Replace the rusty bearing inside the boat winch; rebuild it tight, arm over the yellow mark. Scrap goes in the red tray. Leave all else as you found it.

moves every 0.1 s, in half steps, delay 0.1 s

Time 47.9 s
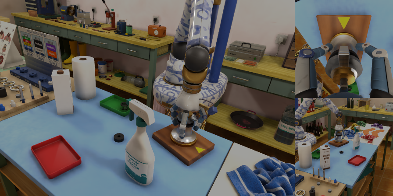C528 R537607403500600500401500483066t500460646i536521646m464521646e546492465

Rt500504500i496498500m504498500
Rt500504500i496498500m504498500
Rt500504500i496498500m504498500
Rt500504500i496498500m504498500
Rt500504500i496498500m504498500
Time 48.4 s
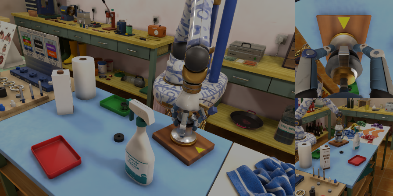C528 R537607403500600500401500483054t500466646i531518646m470518646e546492465

Rt500501500i496498500m503498500
R500500500t500499500i500499500m503498500
Rt500501500i499499500m500499500
Rt500510497i489493496m510494496
Rt500518494i478487491m520488491
Rt500523491i472484486m527484486
R500496500m526485487
R500490500t500521492i474484487
R501484498
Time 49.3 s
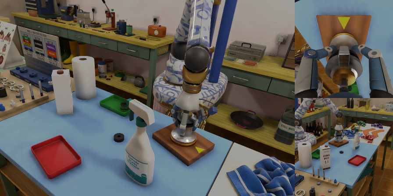C528 R537607403500600500401500483046t500469646i527516646m474515646e546492465

R501478498
R500472500
R500460500
R500448500
R502436501
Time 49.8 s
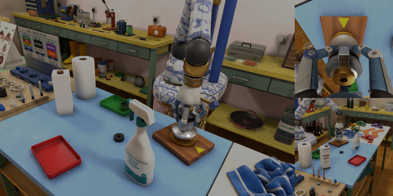C528 R537599403500600500401500484046t500469646i527516646m474515646e546490469

R500428500
R499424502
R499428502
R500438500
R500454500
